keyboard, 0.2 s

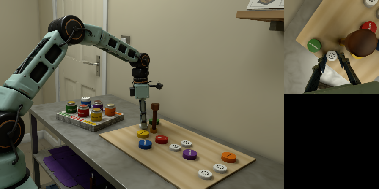R 27 414 1088, 11 99 1, 7 0 -100, 42. Base. Camera 450, 1 25 97, 100 -5 0

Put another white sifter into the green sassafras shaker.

> a1 r14 x14
